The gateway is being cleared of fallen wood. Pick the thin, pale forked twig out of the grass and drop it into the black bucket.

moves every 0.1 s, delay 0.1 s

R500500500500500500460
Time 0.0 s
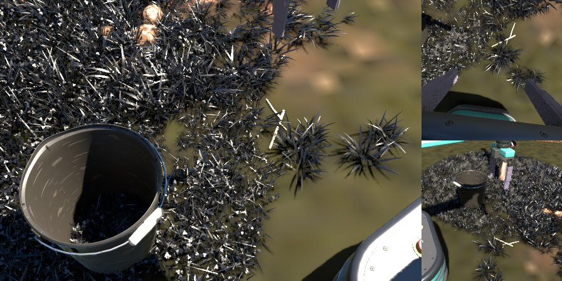C556 R546641416500600500582500557128e560573396

R500503501500501500460
R500508502500504500460
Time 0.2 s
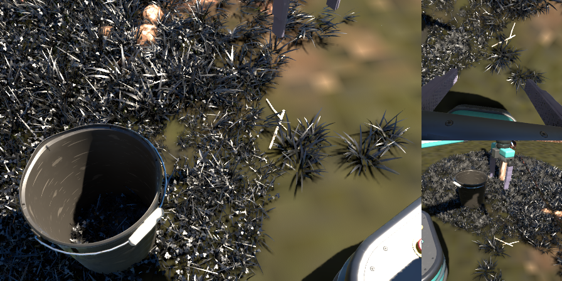C556 R546641416500600500583500556128e560573396

R500518504500508500500
R500529506500511500460
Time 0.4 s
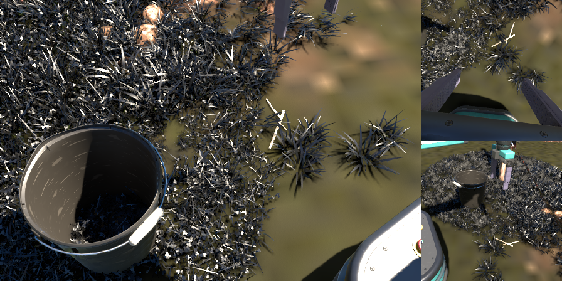C556 R546645417500600500586500552095e560576396

R500539508500513500460
R500547510500515500466
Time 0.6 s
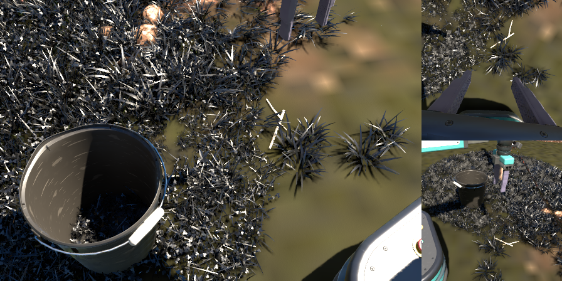C556 R546651418500600500589500546067e560579397

R501551512500516500500
R501552512500516500500
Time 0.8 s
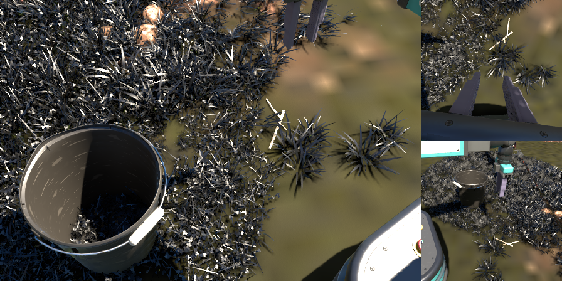C556 R546664421500600499595500532042e560592400

R501552511501515500500
R501552511501515500500
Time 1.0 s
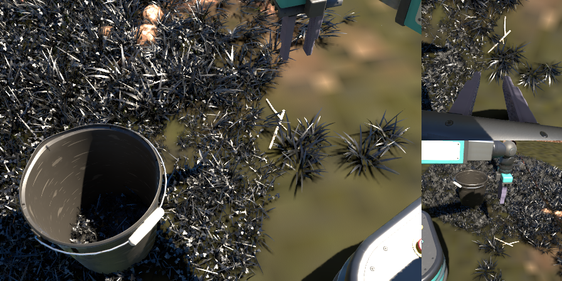C556 R546675423500600500598500521042e559602403

R501552510500515500500
R500552510500516501500
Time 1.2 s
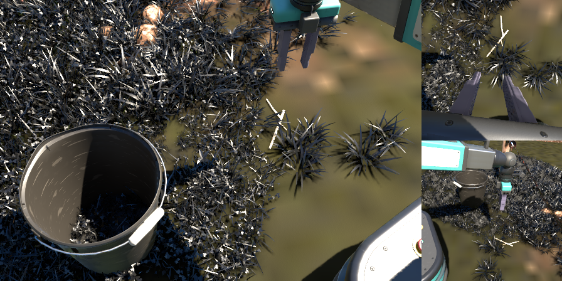C556 R546684425500600500599500513042e559606404

R500552509500516501500
R500551509501515500500
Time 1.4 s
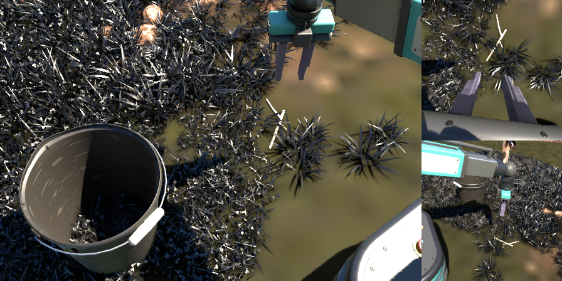C556 R546698427500600499600500498042e559621407

R500552508501515500500
R501552507500516500500
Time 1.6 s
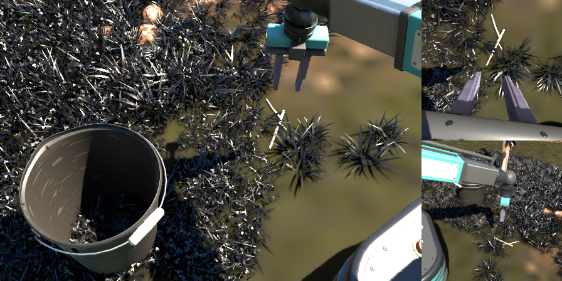C556 R546709429500600500599500487042e559631409

R501551507500515500500
R500548506500514500500
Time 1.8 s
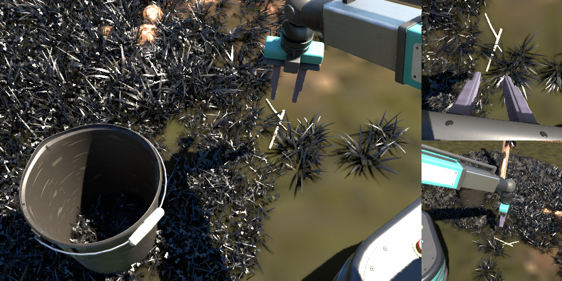C556 R547717430500600500598500478042e559635410

R500541504500512500500
R500533502500508500500
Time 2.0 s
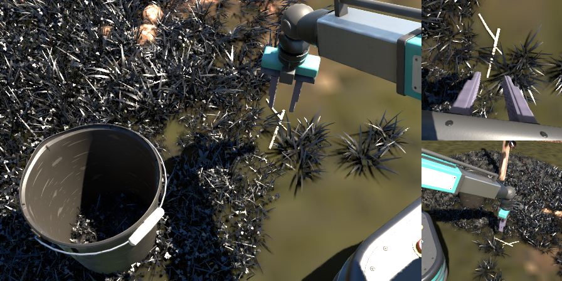C556 R547729432500600499594500467042e558648413

R500524501501504500500
R500516501501502500500
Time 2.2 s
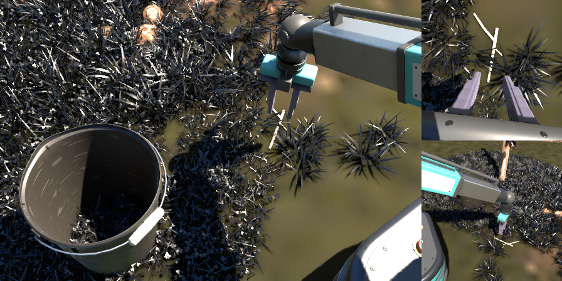C556 R547735432500600500593500463042e558653413

R500508500
hold
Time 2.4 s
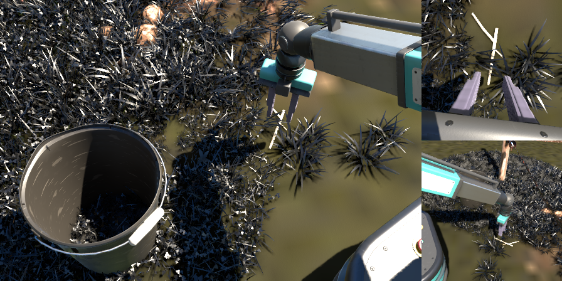C556 R547737432500600500593500463042e558655413

hold
hold
R500501501
